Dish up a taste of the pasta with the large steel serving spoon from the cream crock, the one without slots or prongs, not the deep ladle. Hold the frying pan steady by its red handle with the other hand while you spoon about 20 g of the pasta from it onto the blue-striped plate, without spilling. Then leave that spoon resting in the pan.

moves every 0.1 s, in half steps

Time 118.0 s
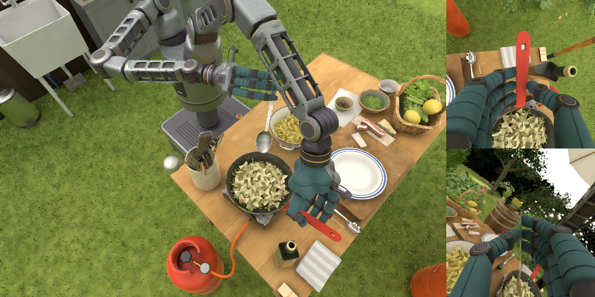C557 R527669422591495459465436431000t500486731i537511734m500511734r463511734e342678493 L548716316501591459419477446024t500529731i537481734m500478734r463477735e498597446

Rm500484492e505474496
Re505470496
Re505468496
Re505470496
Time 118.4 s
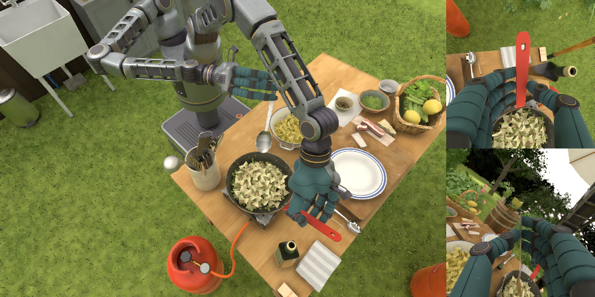C557 R526669422591495459465436431000t500486731i537511734m500511734r463511734e342672493 L548716316501591459419477446024t500529731i537481734m500478734r463477735e498597446

Re504470498
R500494503499500502500e507466498
Re510464497
Re510468497
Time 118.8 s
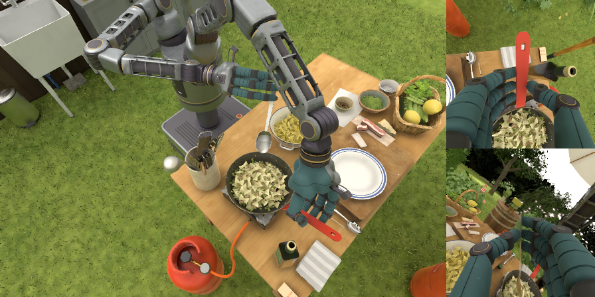C557 R526669422591495459465436431000t500486731i537511734m500511734r463511734e342666493 L548716316501591459419477446024t500529731i537481734m500478734r463477735e498597446

Re506462499
Re511458499 L499492504
R501498506e510456500
Re516454499
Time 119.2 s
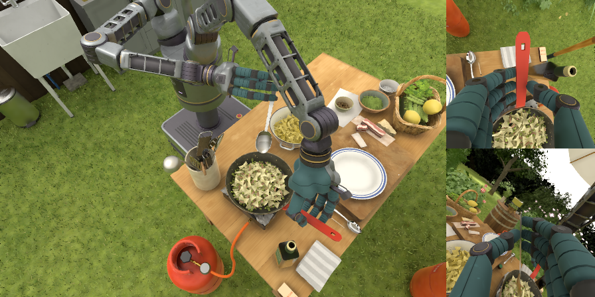C557 R527669422591495459465436431000t500486731i537511734m500511734r463511734e343657493 L548716316501591459419477446024t500529731i537481734m500477734r463477735e498596446

Re517448501
Re522442501
Re525434504
Re529430505
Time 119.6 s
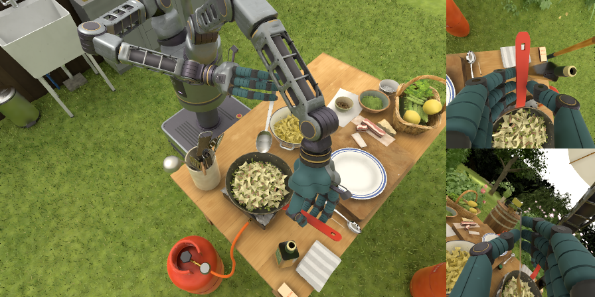C557 R526669422591495459465436431000t500486731i537511734m500511734r463511734e346645494 L548716316501591459419477446024t500529731i537481734m500477734r463477735e498596446

Re535426507
Re538422509
Re544422511
R500496503e550420513
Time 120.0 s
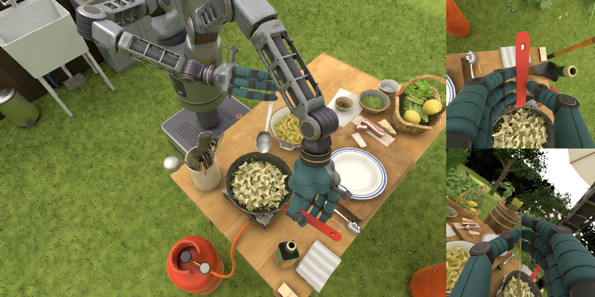C557 R527669422591494459466436431000t500486731i537511734m500511734r463511734e352630496 L548716316501591459419477446024t500529731i537481734m500477734r463477735e498596446

Re556422516
R505506494506500502500e546456505
R511520483514498501500e526508490
R515538471521494499500e511554473
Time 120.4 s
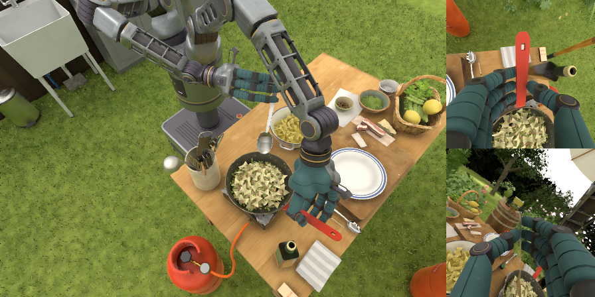C557 R528671420592497460466439428000t500486731i537511734m500511734r463511734e359621498 L548716317501591459419477446024t500529731i537481734m500477734r463477735e498596446

R514554465525494497500e507580465
R509560472522496497500e507578468
R504564488515498497500e510566475
R498560499
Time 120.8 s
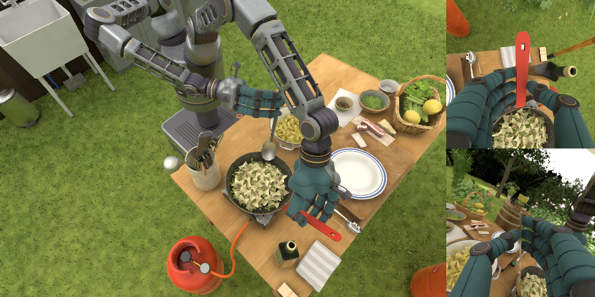C557 R530683414593500464468452418000t500486731i537511734m500511734r463511734e360635492 L548716316501591459419477446024t500529731i537481734m500477734r463477735e498596446

R498556503497502500500
R501548506489502504500i500488494
R505546514484500508500
R509546522480500510500
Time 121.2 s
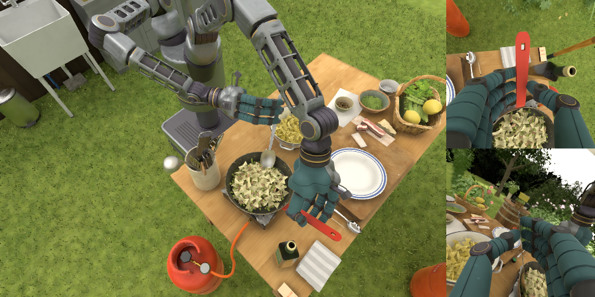C557 R530694415593500463469446422000t500486731i537509733m500511734r463514735e362640490 L548716316501591459419477446024t500529731i537481734m500478734r463477735e498596446

R511546531477502510500i500489495r500483493
R511550531477502510500
R509552525476500512500
R507556518476500512500
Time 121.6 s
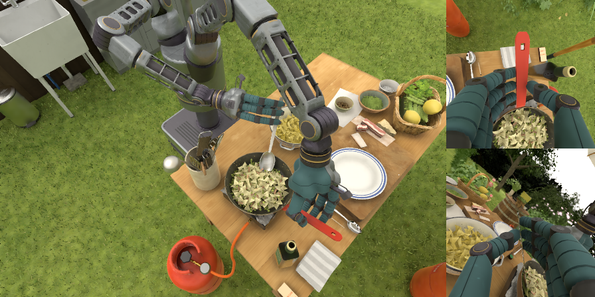C557 R532704420593500463473430434000t500486731i537508733m500511734r463514735e366642489 L548716316501591459419477446024t500529731i537481734m500478734r463478735e498597446

R505556514474500510500i500491496r500481492
R503554510474500510500
R499554504476500512500
R495548494479500511500
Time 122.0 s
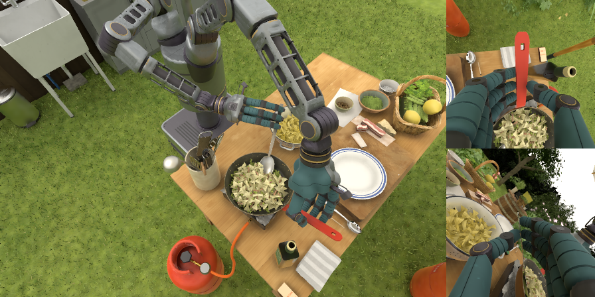C557 R533716422593499463479416450000t500486731i537508733m500511734r463514735e371647487 L548716316501591459419477446024t500529731i537481734m500478734r463478735e498596446

R489544479483500509500
R486540466484500508500
R484536462484500508500
R484530462488500506500
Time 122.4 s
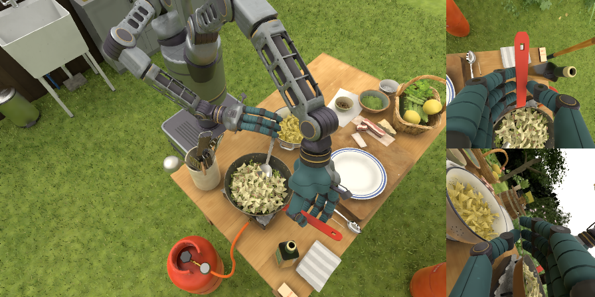C557 R531725416593500464485408463000t500486731i537508733m500511734r463514735e374652485 L548716316501591459419477446024t500529731i537481734m500478734r463478735e498596446

R484524462491502505500
R484516465495502504500
R486510469498502503500
R488506473496502502500t500523489i500492497r500480491
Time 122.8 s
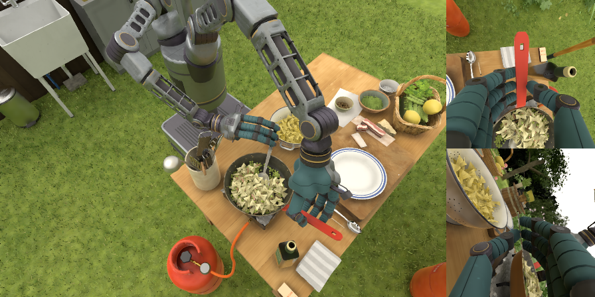C557 R527730408593500464488406469000t500486731i537508733m500511734r463515735e375656485 L548716316501591459419477446024t500529731i537481734m500478734r463478735e498596446

R492504481494502501500
R496504495489502501500
R499504502483504502500
R501504508483504502500
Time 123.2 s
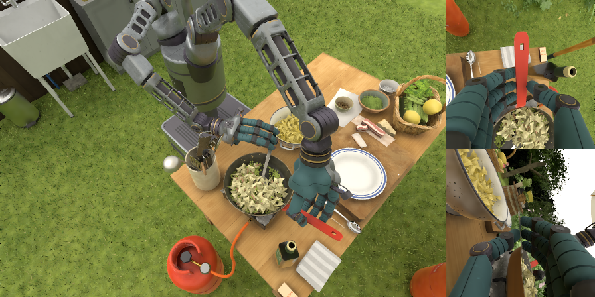C557 R527731405593498464489403478000t500486731i537509733m500511734r463513734e376658484 L548716316501591459419477446024t500529731i537481734m500478734r463478735e498596446

R501504511482504504500
R503502512481502505500i500489495r500483492
R503502512479502504500
R503500512481502505500
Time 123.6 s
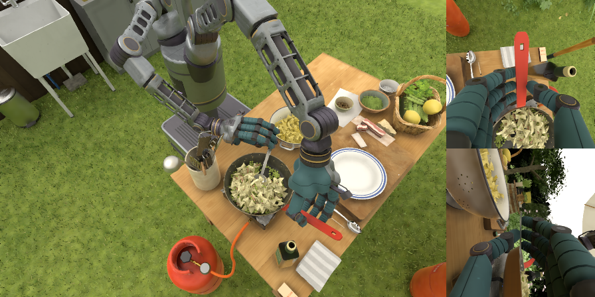C557 R527732407593495463491401491000t500486731i537512734m500511734r463510733e377661484 L548716316501591459419477446024t500529731i537481734m500478734r463478735e498596446

R503498512480500507500i500486494r500487494
R506492512480500507500
R506490512478500506500
R506488512476502502500i500483493r500489495
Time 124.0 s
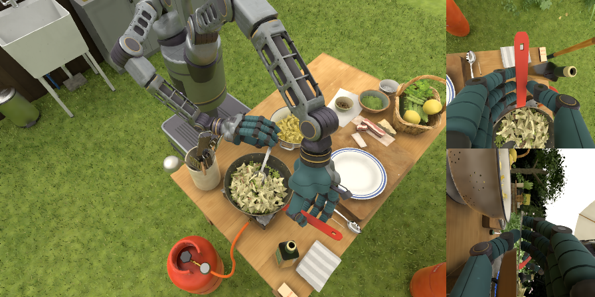C557 R528732409593494463496400505000t500486731i537513735m500511734r463509733e378661484 L548716316501591459419477446024t500529731i537481734m500478734r463478735e498596446

R507488510474500500500
R507490510477500500500
R505488509483500499500
R504492508488500499500
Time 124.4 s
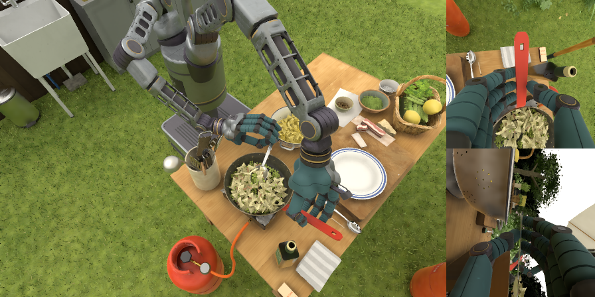C557 R529731410593489464496402520000t500486731i537513735m500511734r463509733e379663484 L548716316501591459419477446024t500529731i537481734m500478734r463478735e498596446

hold
hold
hold
hold
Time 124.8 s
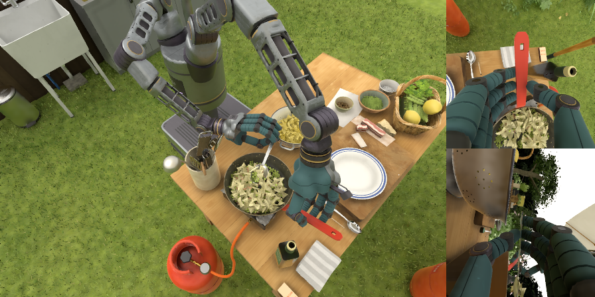C557 R530730411593487465495403522000t500486731i537513735m500511734r463509733e379664484 L548716316501591459419477446024t500529731i537481734m500478734r463478735e498596446

hold
Rr500490496
hold
hold
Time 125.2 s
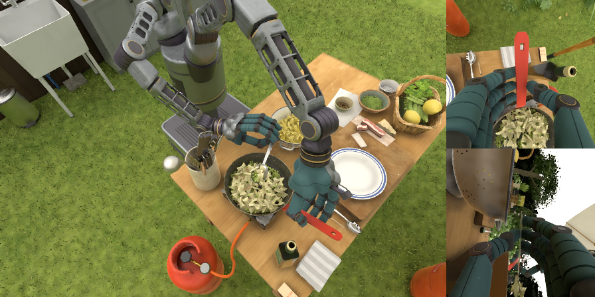C557 R530730411593487465495403522000t500486731i537513735m500511734r463509733e379664484 L548716316501591459419477446024t500529731i537481734m500478734r463478735e498596446

hold
hold
hold
hold
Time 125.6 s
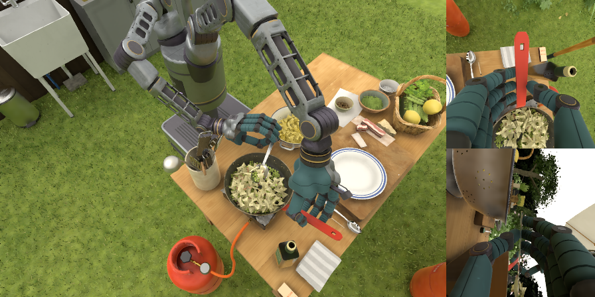C557 R530730411593487465495403522000t500486731i537513735m500511734r463509733e379664484 L548716316501591459419477446024t500529731i537481734m500478734r463478735e498596446

hold
hold
hold
Li500515494m500516494r500515495
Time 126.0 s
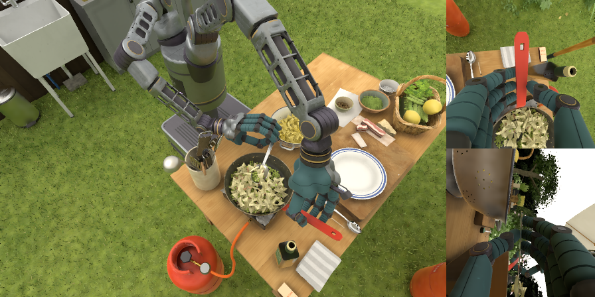C557 R530730411593487465495403522000t500486731i537513735m500511734r463509733e379664484 L548716316501591459419477446024t500529731i537481734m500478734r463478735e498596446

hold
hold
hold
Ri500483492
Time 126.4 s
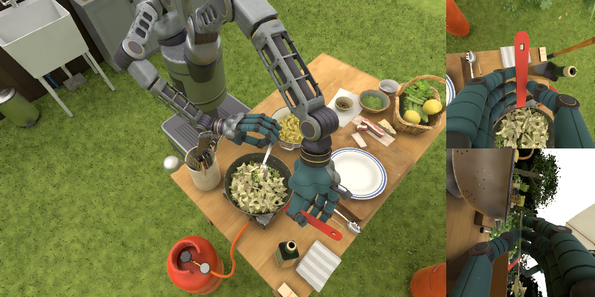C557 R530730411593487465495403522000t500486731i537513735m500511734r463509733e379664484 L548716316501591459419477446024t500529731i537481734m500478734r463478735e498596446

hold
hold
hold
hold
